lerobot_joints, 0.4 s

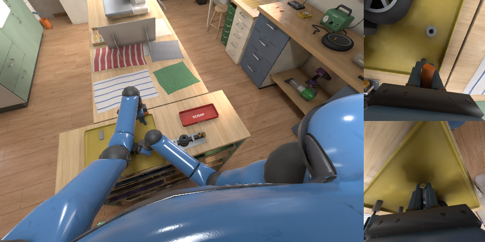R joints -36 4 94 8 -78 -24, 436 82 36, 20 32 -93, -86 50 -1, 13. L joints -16 36 55 0 -90 -74, 622 57 68, 1 -1 -100, 100 0 1, 21. Torso joints 830. Base. Camera 95 -21 840, 49 -16 -86, -31 -95 0
{"right_j1.pos": -36.0, "right_j2.pos": 4.5, "right_j3.pos": 93.7, "right_j4.pos": 8.5, "right_j5.pos": -77.5, "right_j6.pos": -24.2, "right_grip.pos": 14, "left_j1.pos": -16.2, "left_j2.pos": 36.2, "left_j3.pos": 54.8, "left_j4.pos": 0.3, "left_j5.pos": -90.4, "left_j6.pos": -73.8, "left_grip.pos": 22, "t1.pos": 829.5, "forward.pos": 0.0, "left.pos": 0.0, "turn_left.pos": 0.0}

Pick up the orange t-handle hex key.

{"right_j1.pos": -35.9, "right_j2.pos": 4.4, "right_j3.pos": 93.6, "right_j4.pos": 8.6, "right_j5.pos": -77.2, "right_j6.pos": -24.2, "right_grip.pos": 0, "left_j1.pos": -15.3, "left_j2.pos": 33.7, "left_j3.pos": 67.8, "left_j4.pos": 0.1, "left_j5.pos": -101.2, "left_j6.pos": -55.6, "left_grip.pos": 0, "t1.pos": 829.5, "forward.pos": 0.0, "left.pos": -0.1, "turn_left.pos": 0.0}
